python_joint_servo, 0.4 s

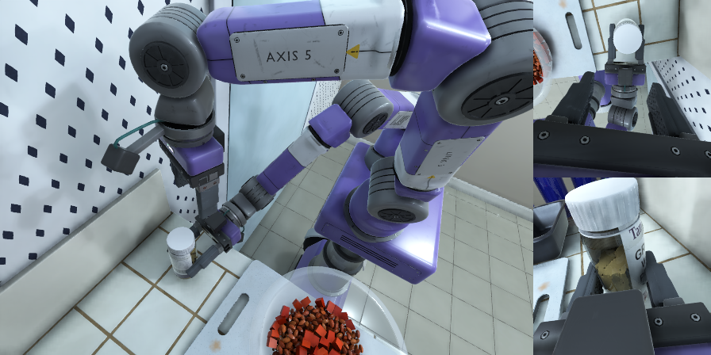R joints -67 84 -19 78 -25 -49 24, 349 476 67, 21 96 -18, 98 -21 0, 52. L joints 16 2 -12 92 -18 78 -136, 334 437 261, -1 0 -100, 93 -36 -1, 66. Torso joints 254. Camera 141 632 600, 25 -63 -73, -86 -49 13
right.servo_j([-1.161, 1.467, -0.327, 1.364, -0.444, -0.851, 0.414])
right.gripper.move(0.052)
left.servo_j([0.279, 0.028, -0.202, 1.610, -0.316, 1.356, -2.374])
left.gripper.move(0.066)
torso.move(0.254)

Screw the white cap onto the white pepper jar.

right.servo_j([-1.159, 1.521, -0.335, 1.330, -0.422, -0.868, 0.407])
right.gripper.move(0.042)
left.servo_j([0.249, -0.084, -0.172, 1.700, -0.342, 1.398, -2.321])
